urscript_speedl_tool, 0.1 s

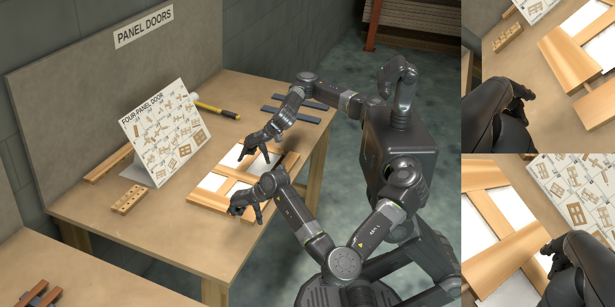R 100 1029 1450, -2 100 3, -100 -2 9, 70, tips 15 -12 123, 15 101 125, 6 43 74, -10 40 66, -22 39 60. L 55 1022 1119, 0 100 1, 89 0 -46, 71, tips 15 12 123, 15 -104 124, 6 -43 74, -10 -40 66, -21 -39 59. Base. Camera 1100, 1 57 82, 100 -1 0

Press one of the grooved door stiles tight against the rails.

speedl(in_tool([-0.009, 0.003, 0.003, 0.00, 0.00, 0.00]), a=5) # right
rq_move(70) # right
set_thumb([0.000, 0.000, 0.000]) # right
set_index([0.000, 0.000, 0.000]) # right
set_middle([0.000, 0.000, 0.000]) # right
set_ring([0.000, 0.000, 0.000]) # right
set_little([0.000, 0.000, 0.000]) # right
speedl(in_tool([0.008, -0.007, 0.000, 0.00, 0.00, 0.00]), a=5) # left
rq_move(67) # left
set_thumb([0.000, 0.000, 0.000]) # left
set_index([0.000, 0.000, 0.000]) # left
set_middle([0.000, 0.000, 0.000]) # left
set_ring([0.000, 0.000, 0.000]) # left
set_little([0.000, 0.000, 0.000]) # left
set_base([0.042, -0.278, 0.45])
